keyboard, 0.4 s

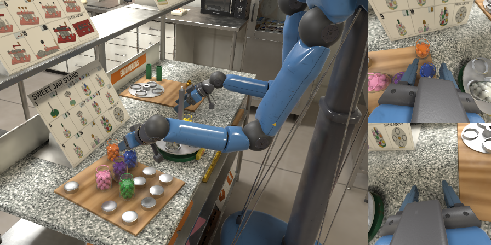R 4 708 1398, -76 64 8, 11 0 99, 62. L -164 667 999, -47 66 58, 78 0 63, 55. Base. Camera 1623, 2 50 87, 100 -4 0

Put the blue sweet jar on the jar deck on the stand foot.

L> f11
